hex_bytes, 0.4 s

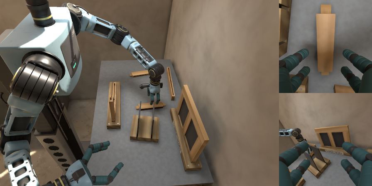R -75 523 231, 75 15 64, 58 30 -75, 59, tips 19 -38 131, 19 38 131, -19 38 131, -19 -38 131. L 107 795 736, 0 100 0, -17 0 99, 60, tips 19 38 131, 19 -38 131, -19 -38 131, -19 38 131. Base. Camera 880, 2 71 70, 100 -3 0

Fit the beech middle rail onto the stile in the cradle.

80080080080080080077B8008008008008008008008008008008008008008029367FA7F68009968007BC7FA8008587EC8008647EF8007AB7ED800800800
